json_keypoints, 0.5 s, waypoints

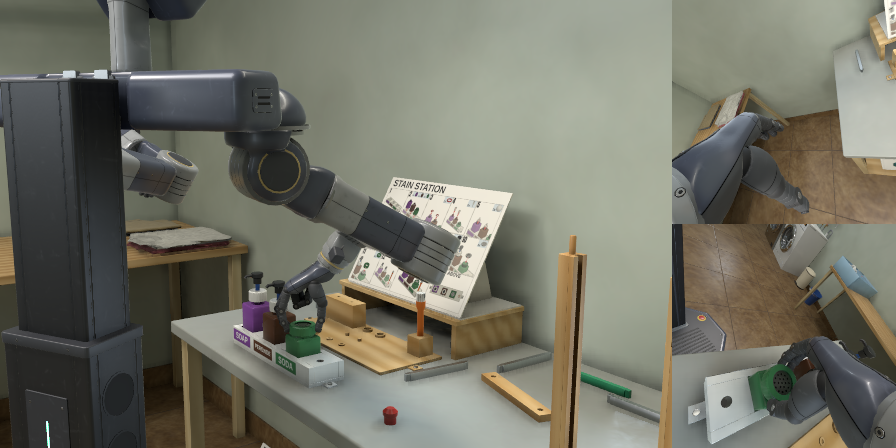R 429 -76 99, 0 0 -100, -29 96 0, 48, tips 15 15 124, 24 77 125, 7 78 125, -10 41 57, -22 41 52. L 542 458 328, 0 0 -100, -100 0 0, 96, tips 15 12 123, 21 -106 124, 4 -106 125, -13 -107 122, -28 -104 102. Base. Camera -867 -786 564, 89 43 -17, 44 -90 0
{"right": {"points": [429.0, -75.6, 219.3, 438.4, -108.5, 99.3, 418.7, -43.3, 99.3], "thumb": [15.3, 14.7, 124.4], "index": [24.4, 77.2, 125.5], "middle": [6.9, 78.4, 125.3], "ring": [-10.1, 40.9, 57.0], "little": [-21.6, 40.7, 52.2]}, "left": {"points": [542.1, 458.1, 448.4, 484.3, 457.8, 328.3, 600.3, 457.8, 328.4], "thumb": [15.1, 12.0, 123.1], "index": [21.1, -105.7, 124.2], "middle": [4.0, -106.2, 125.3], "ring": [-12.5, -106.9, 121.5], "little": [-28.1, -104.4, 102.2]}, "base": [0.0, 0.0, 0.000]}

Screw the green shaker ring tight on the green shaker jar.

{"right": {"points": [429.3, -75.5, 217.4, 413.4, -97.8, 97.6, 444.5, -54.7, 97.3], "thumb": [17.1, 41.5, 119.2], "index": [22.7, 63.8, 123.4], "middle": [6.3, 63.8, 122.0], "ring": [-10.0, 43.5, 55.5], "little": [-21.5, 41.6, 51.4]}, "left": {"points": [542.4, 457.9, 448.6, 484.4, 457.8, 328.6, 600.4, 457.8, 328.7]}}
